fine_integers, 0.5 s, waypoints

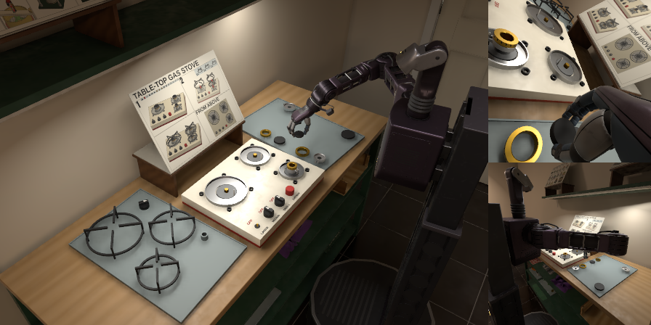R 457 -182 900, 1 -1 -100, 79 61 0, 32, tips 12 16 104, 20 61 106, 5 61 106, -8 34 48, -18 34 43. Base. Camera 34 1134 1873, 35 -69 -64, -89 -45 0
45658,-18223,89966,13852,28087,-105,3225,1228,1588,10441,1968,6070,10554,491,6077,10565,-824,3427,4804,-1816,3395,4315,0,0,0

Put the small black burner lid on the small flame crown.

42265,-3829,92215,11467,29231,2,1760,1281,3091,10139,1871,5329,10417,491,5218,10323,-825,3522,4709,-1815,3490,4319,1,1,1
